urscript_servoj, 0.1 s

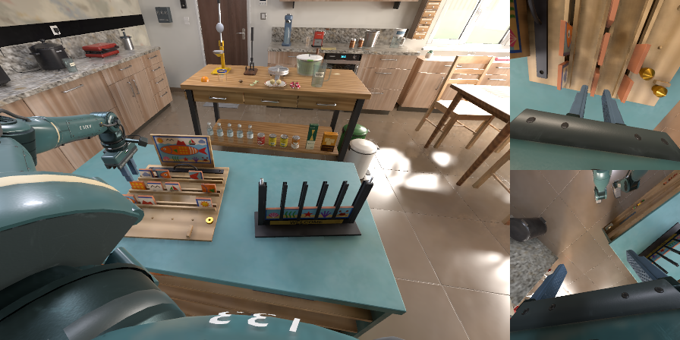R joints 136 60 -99 119 -55 105 -117, 320 -240 418, 0 0 -100, 0 100 0, 110. L joints 78 86 -105 51 -73 69 -97, 300 726 93, 0 0 -100, -85 -52 0, 27. Torso joints 491. Base. Head 34 40. Camera 99 48 578, 63 43 -64, 56 -83 0
servoj([2.3650, 1.0433, -1.7273, 2.0848, -0.9550, 1.8324, -2.0490]) # right
rq_move(0) # right
servoj([1.3643, 1.5008, -1.8289, 0.8887, -1.2743, 1.2040, -1.6906]) # left
rq_move(193) # left
set_torso([0.491])
set_base([0.000, 0.000, 0.0000])
set_head([0.5991, 0.7000])

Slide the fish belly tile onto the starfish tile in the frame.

servoj([1.2965, 1.4571, -1.8531, 0.8468, -1.2107, 1.1421, -1.7098]) # left
set_base([0.000, 0.000, -0.0002])
set_head([0.5976, 0.7001])
